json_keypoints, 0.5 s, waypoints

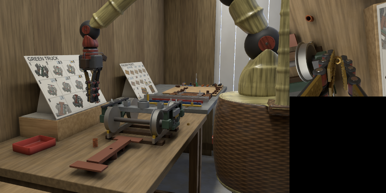R 698 118 178, 1 0 -100, 99 -14 1, 11. Base. Camera 62 1103 364, 37 -92 -16, -93 -37 -1
{"arm": {"points": [696.4, 117.4, 298.2, 682.6, 120.0, 178.1, 713.0, 115.7, 178.4]}, "base": [0.0, 0.0, 0.000]}

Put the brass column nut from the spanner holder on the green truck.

{"arm": {"points": [656.4, 47.8, 325.6, 645.2, 40.3, 205.6, 667.4, 55.6, 205.6]}, "base": [0.0, -0.1, 0.000]}
